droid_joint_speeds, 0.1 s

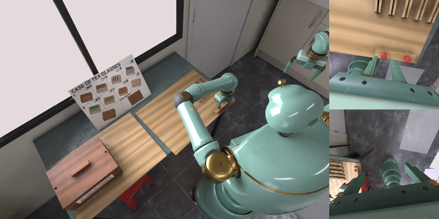R joints 140 78 -97 122 -124 147 -143, 341 -361 317, 1 0 -100, -74 -67 -1, 110. L joints 101 5 -102 90 120 -94 130, 445 -38 85, 0 -1 -100, 31 -95 1, 38. Torso joints 302. Base. Camera -43 457 1066, 50 -14 -85, -35 -94 -5

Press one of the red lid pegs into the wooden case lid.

[0.01, 0.01, 0.00, 0.01, 0.00, 0.01, 0.00, 0.00, -0.14, 0.01, -0.05, -0.04, -0.16, 0.08, -0.10, 0.66, 0.000, 0.000, 0.000, 0.00]
